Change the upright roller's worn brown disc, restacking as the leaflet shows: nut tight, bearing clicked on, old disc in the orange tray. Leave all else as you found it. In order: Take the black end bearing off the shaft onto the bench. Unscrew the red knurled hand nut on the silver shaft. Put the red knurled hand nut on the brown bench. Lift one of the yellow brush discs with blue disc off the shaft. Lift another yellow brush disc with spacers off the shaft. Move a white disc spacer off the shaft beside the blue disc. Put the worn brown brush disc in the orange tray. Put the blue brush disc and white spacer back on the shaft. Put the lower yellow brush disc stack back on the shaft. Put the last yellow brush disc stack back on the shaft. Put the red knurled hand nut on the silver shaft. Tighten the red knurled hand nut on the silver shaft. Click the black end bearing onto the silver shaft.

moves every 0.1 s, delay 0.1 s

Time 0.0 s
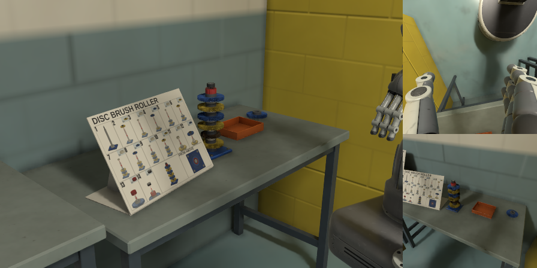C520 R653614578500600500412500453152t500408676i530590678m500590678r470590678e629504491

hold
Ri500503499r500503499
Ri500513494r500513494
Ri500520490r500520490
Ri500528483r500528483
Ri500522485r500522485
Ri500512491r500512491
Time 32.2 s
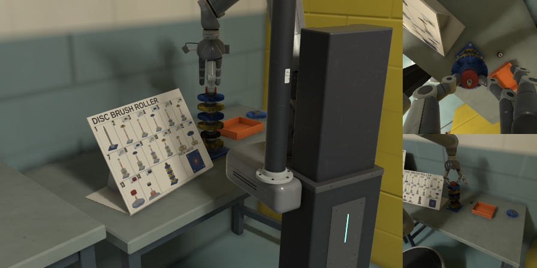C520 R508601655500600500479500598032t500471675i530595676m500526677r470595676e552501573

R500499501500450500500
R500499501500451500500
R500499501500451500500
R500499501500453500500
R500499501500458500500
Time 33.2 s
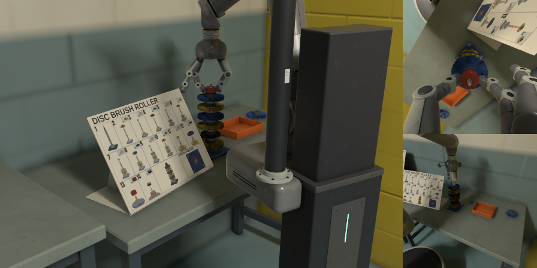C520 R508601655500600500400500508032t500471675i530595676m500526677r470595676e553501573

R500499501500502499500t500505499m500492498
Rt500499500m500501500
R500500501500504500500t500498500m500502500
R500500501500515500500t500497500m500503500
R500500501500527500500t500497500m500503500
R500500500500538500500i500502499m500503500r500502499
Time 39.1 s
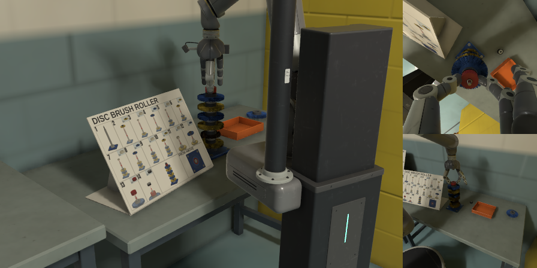C520 R508601655500600500489500599030t500472675i530598675m500525677r470594677e552501573

R500499501500453500500
R500499501500453500500
R500499501500452500500
R500499501500453500500
R500499501500456500500
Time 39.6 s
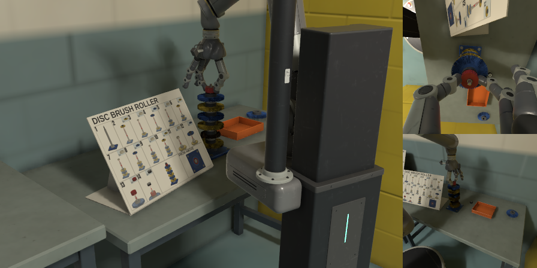C520 R508601655500600500415500553030t500472675i530598675m500525677r470594677e553501573

R500499501500461500500
R500499501500476500500
R500499501500491500500
hold
hold
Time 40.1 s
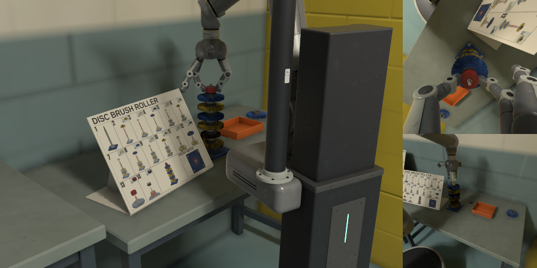C520 R508601655500600500400500507030t500472675i530598675m500525677r470594677e553501573

R500499501500502500500t500524491i500499500m500464484
Rt500509497m500485495
Rt500499500i500501500m500501500
R500499501500504499500t500498500i500501500m500502500
R500499501500515499500t500497500m500503500
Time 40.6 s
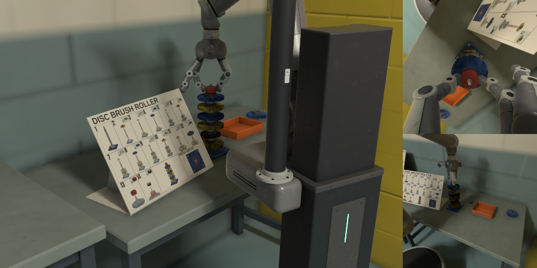C520 R508601655500600500400500509034t500470675i530598675m500527678r470594677e553501573

R500500501500527500500t500497500m500503500
R500500500500538500500t500495500i500512493m500505500r500514493
R499500500500546500500i500515491r500517491
R500500500500549500500i500515490r500517490
R500500500500549500500i500513491r500514490
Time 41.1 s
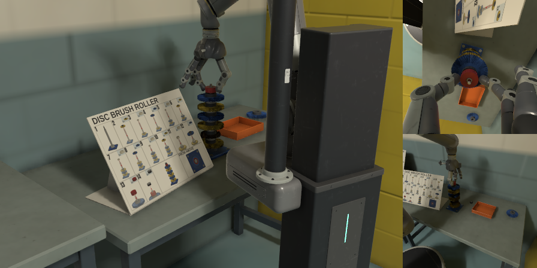C520 R508601656500600500427500568044t500465675i530609669m500532678r470608670e552501573

R501500500500550500500i500512490r500512491
R500500500500550500500i500509492r500511491
R501500500500549500500i500505496
R500500500500549500500i500503497
R500500500501549500500
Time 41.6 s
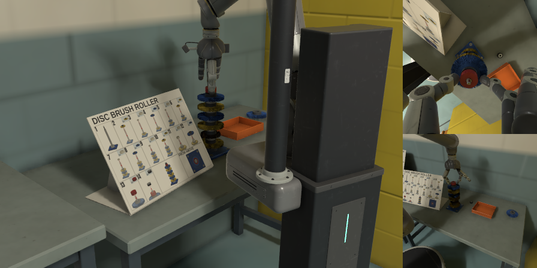C520 R508601656500600500513500599046t500464675i530620661m500533678r470623658e551501573

R500500500501548500500i500505496r500501499
R501500499500547500500i500505496
R501500499500547500500
R500500500500547500500i500504496
R500500500500547500500i500502498
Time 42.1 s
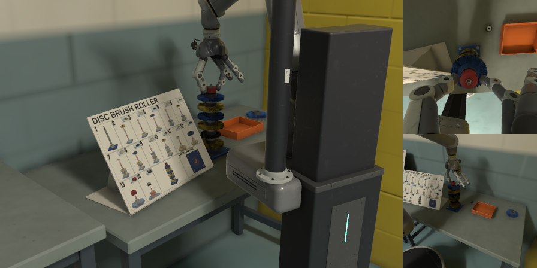C520 R508601656500600500587500549046t500464675i530623658m500533678r470625657e550501572

R500500500500547500500
R500500500500547500500
R500500499500547500500
R500500499500547500500
R499500499500547500500
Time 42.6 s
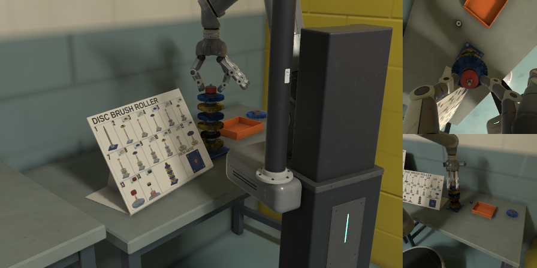C520 R508601655500600500592500461046t500464675i530625657m500533678r470625657e550501571

R500500500500545500500
R500500500500541500500
R500500500500528499500
R500500500500512499500
hold
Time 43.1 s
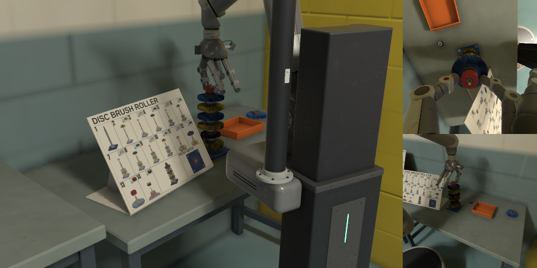C520 R508601655500600500546500411046t500464675i530625657m500533678r470625657e549501571

hold
hold
Rt500504500m500496500
hold
Rm500496500
Rt500504500m500496500
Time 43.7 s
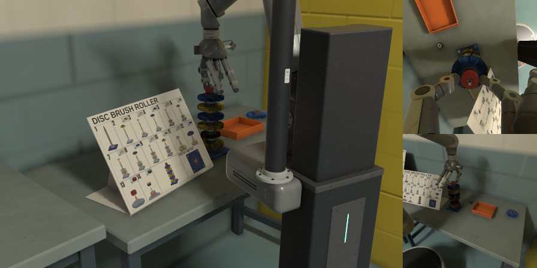C520 R508601655500600500545500411040t500467675i530625657m500530678r470625657e549501571

Rm500496500
Rt500504500m500496500
Rt500505499i500499501m500491498r500499501
Rt500516495i500494505m500474490r500494505
Rt500527489i500493506m500459480r500493506
Rt500529488i500492506m500457477r500492506
R500499500500492500500t500530488i500492506m500456477r500492506
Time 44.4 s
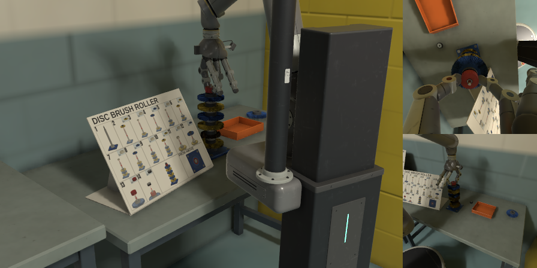C520 R508601655500600500546500411031t500471675i530619662m500525677r470619661e549501571

R500499500500479501500i500492506r500492506
R500499500500466501500i500492505r500492505
R500499500501458500500i500492505r500492505
R500499500501454500500i500492505r500492505
R500499500500452500500i500492505r500492505
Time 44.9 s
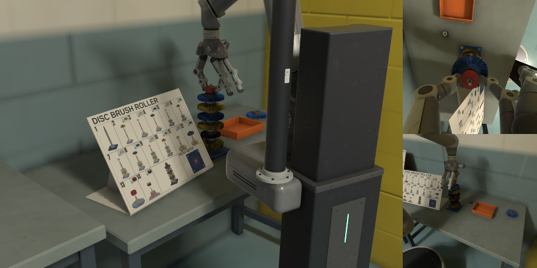C520 R508601655500600500586500449030t500472675i530607670m500525677r470607670e550501571

R501499500500452500500i500492505r500492505
R501499500500453500500i500494503r500493504
R501499501500453500500
R501499501500453500500
R501499501500452500500i500497501
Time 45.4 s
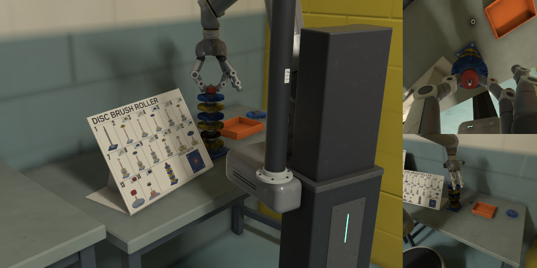C520 R508601656500600500593500537030t500472675i530598675m500525677r470598675e550501572

R501499501500452500500
R501499501500453500500
R501499501500453500500
R501499501500453500500
R501499501500453500500
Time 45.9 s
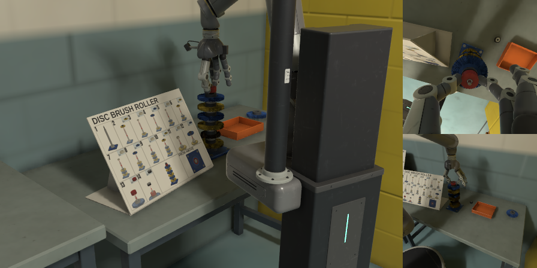C520 R508601655500600500527500596030t500472675i530595676m500525677r470597676e551501572

R500499501500453500500
R500499501500452500500
R500499501500452500500
R500499501500453500500
R500499502500453500500
